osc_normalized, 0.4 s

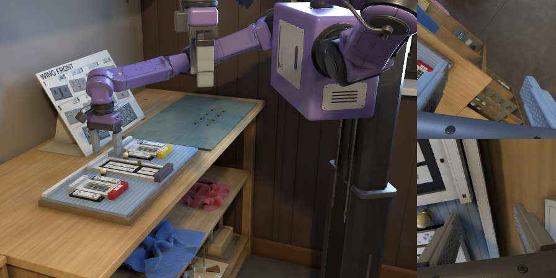R 634 -205 44, 0 -1 -100, 87 -50 0, 68. L 401 300 395, 0 0 -100, 0 100 0, 94. Base. Camera 513 1139 600, -14 -92 -37, -99 15 -1

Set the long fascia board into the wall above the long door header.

[-0.068, 0.165, 0.408, -0.030, 0.013, 0.115, -0.45, 0.000, 0.000, 0.000, 0.000, 0.000, 0.000, -1.00, 0.000, 0.000, 0.000]
